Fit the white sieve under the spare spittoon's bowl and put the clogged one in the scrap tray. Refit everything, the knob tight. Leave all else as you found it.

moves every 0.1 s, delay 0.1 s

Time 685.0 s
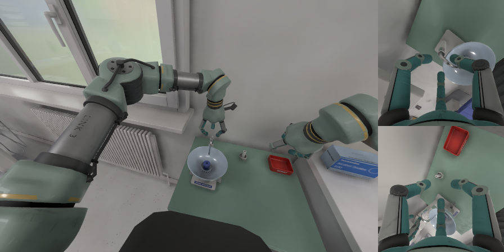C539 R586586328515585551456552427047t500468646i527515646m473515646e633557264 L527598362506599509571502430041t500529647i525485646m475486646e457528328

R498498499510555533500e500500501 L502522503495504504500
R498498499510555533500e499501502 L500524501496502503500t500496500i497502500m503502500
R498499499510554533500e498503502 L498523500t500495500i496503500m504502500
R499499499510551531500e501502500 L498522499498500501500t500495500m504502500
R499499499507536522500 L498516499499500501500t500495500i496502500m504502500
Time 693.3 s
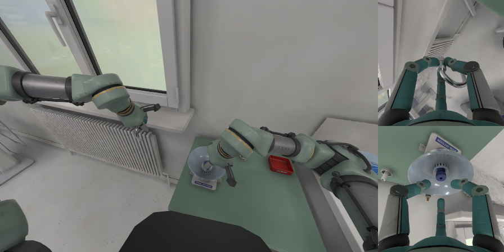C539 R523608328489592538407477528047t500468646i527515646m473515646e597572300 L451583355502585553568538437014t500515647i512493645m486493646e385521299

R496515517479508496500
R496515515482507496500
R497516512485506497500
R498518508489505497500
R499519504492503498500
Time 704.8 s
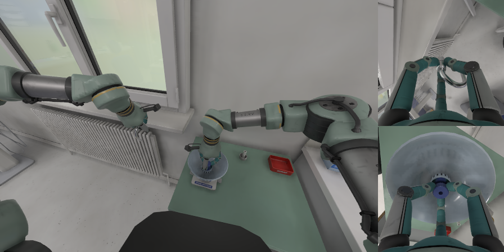C539 R521625336500600500531500595025t500479646i517510646m482511646e581542307 L451583355502585553568538437014t500515647i512493646m486493646e385521299

R500499498500434500500 Lt499479488
R500499498500451500500 Lt499479488
R500499498500473500500 Lt499479488
Lt499479488
Lt499478488
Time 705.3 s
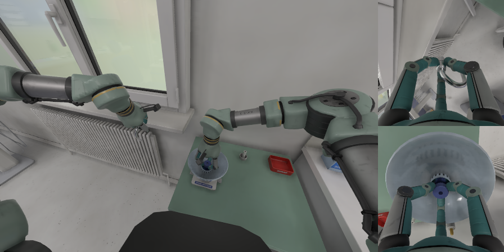C539 R521625336500600500452500587025t500479646i517510646m482510646e580539307 L451583355502585553568538437014t500515647i512493646m486493646e385521299

Lt499478488
Rt500511495i486490492m516492492 Lt499479488
Rt500505498i494496497m507497497 Lt499479488
Rt500499500i501500500m499500500 Lt499479488
Rt500498500i502501500m499501500 Lt499478488
Rt500497500i503501500m498501500 Lt499478488
Ri502501500m498501500 Lt499478488
Rt500498500i502501500 Lt499479488
Rt500501500m499501500 Lt499479488
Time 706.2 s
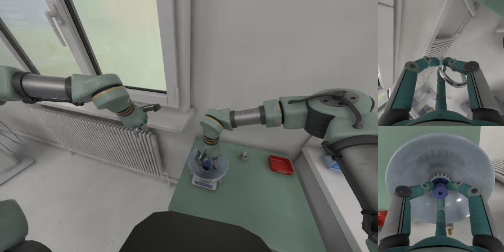C539 R521625336500600500450500587032t500475646i520511646m479512646e580539307 L451583355502585553568538437014t500515647i512493646m486493646e385521299

R501498499500501500500t500501500i502501500m499501500 Lt499478488
R501498499500518500500t500499500i502502500m499501500 Lt499478488
R501498499500540500500m499501500 Lt499478488
R501499499500557500500e504512501 Lt499479488
R501499499500564500500i501500500 Lt499479488
R501499499500566500500t500499500m499500500 Lt499478488
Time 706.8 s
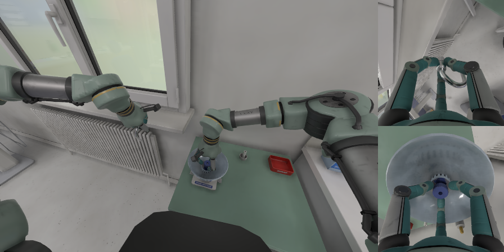C539 R521624336500600500485500599036t500474646i522513646m477513646e580540307 L451583355502585553568538437014t500515647i512493646m486493646e385521299

R501499498501567500500 Lt499478488
R501498498501567500500 Lt499478488
R501498498501567500500 Lt499478488
R501498499500567500500 Lt499478488
R501499499500567500500 Lt499478488
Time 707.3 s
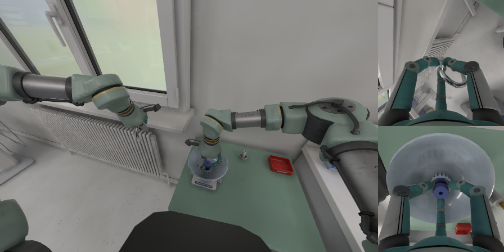C539 R521624336500600501575500566038t500473646i523513646m477513646e582545307 L451583355502585553568538437014t500515647i512493646m486493646e385521299

R501499499500567500500 Lt499478488
R501499499500567500500 Lt499478488
R501499498500567500500 Lt499478488
R500498499501566500500 Lt499478488
R500499498501566500500e503518500 Lt499478488
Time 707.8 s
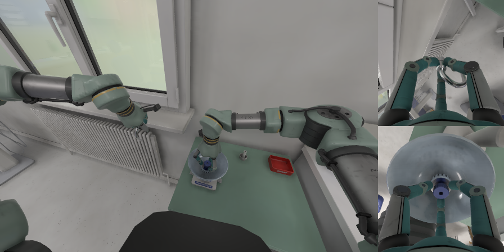C539 R521624336500600500596499472038t500473646i523513646m477513646e583549307 L451583355502585553568538437014t500515647i512493646m486493646e385521299

R500499499501566500500 Lt499478488
R501499498500567500500 Lt499478488
R501498499500567500500 Lt499478488
R501499499500567500500 Lt499478488
R501499499500567500500 Lt499478488
